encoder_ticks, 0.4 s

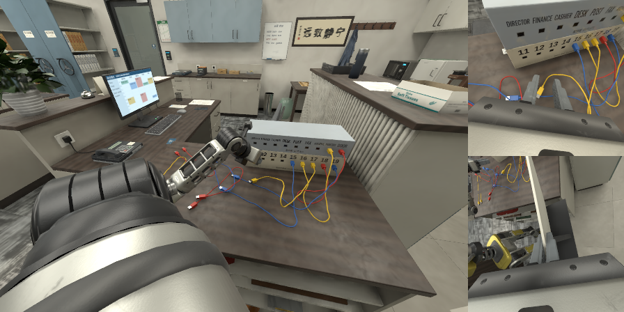R joints 130 65 -121 81 -42 88 -35, 452 -323 329, 4 58 -82, 77 -54 -35, 4. L joints -3 40 20 120 33 -78 16, 452 438 132, 69 16 -70, 22 -98 0, 28. Torso joints 462. Base. Head 55 35. Camera 91 72 502, 47 67 -57, 82 -57 0
3533,2792,675,2972,1574,3050,1653,4,2009,2500,2276,3411,2426,1158,2233,28,462,0,0,2048,2674,2447

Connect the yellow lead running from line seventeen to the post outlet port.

3533,2791,675,2968,1578,3055,1654,0,2119,2461,2169,3366,2224,1040,2423,28,462,0,0,2048,2674,2447
